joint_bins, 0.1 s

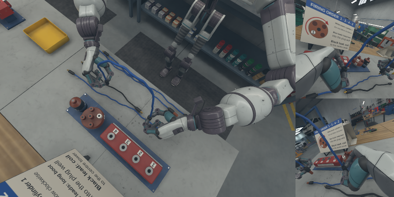R joints 104 45 -91 89 91 -21 57, 874 -55 145, -1 81 -59, 100 1 -1, 2, tips 24 42 134, 27 73 135, 9 56 78. L joints 83 52 -59 86 97 -36 36, 871 196 144, 2 -80 -59, -100 -2 -1, 5, tips 25 -41 133, 26 -77 135, 9 -55 79. Torso joints 466. Base. Camera 994 231 719, -31 -16 -94, -64 77 8

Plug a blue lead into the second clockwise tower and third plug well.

129 123 127 121 117 129 142 0 128 128 128 128 128 128 128 128 128 130 129 122 132 110 136 151 1 128 128 128 128 128 128 128 128 128 128 128 128 128
